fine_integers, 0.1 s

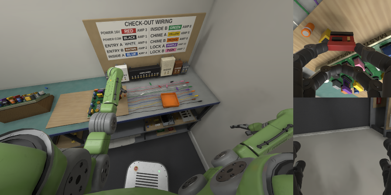R 318 -543 126, 0 0 -100, 98 20 0, 126, tips 18 -74 147, 18 74 147, -18 74 147, -18 -74 147. L 603 301 96, 11 25 -96, -92 40 0, 37, tips 18 25 146, 18 -28 146, -18 -5 140, -18 5 140. Base. Camera 108 5 723, 62 5 -79, 9 -100 0
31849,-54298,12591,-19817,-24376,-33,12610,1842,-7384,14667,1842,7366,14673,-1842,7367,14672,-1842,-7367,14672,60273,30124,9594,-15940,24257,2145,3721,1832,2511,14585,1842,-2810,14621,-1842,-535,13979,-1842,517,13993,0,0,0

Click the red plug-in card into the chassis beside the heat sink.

31880,-54270,12599,-19814,-24372,-39,12610,1842,-7381,14668,1842,7362,14675,-1842,7362,14674,-1842,-7362,14674,59330,33161,10900,-20538,20945,2841,2224,1832,-291,13467,1842,1344,12790,-1842,933,13171,-1842,-1023,13167,-2,4,-4
